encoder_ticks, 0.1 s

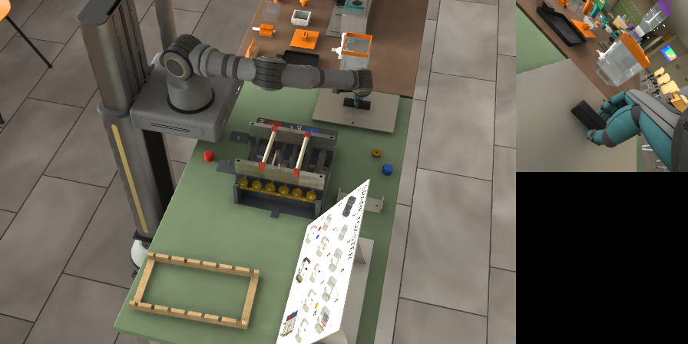R joints 12 83 56 60 -25 47 -73, 550 240 38, 0 0 -100, 0 100 0, 26, tips 13 20 105, 18 58 105, 3 59 105. Torso joints 587. Base. Camera 668 -1268 1458, -19 61 -77, 96 27 -3
2186,2989,2682,2727,1764,2584,1213,26,13,20,105,18,58,105,3,59,105,587,0,0,2048

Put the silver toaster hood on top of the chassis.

2186,2988,2682,2728,1763,2584,1214,16,13,26,105,18,54,105,3,54,105,587,0,0,2048
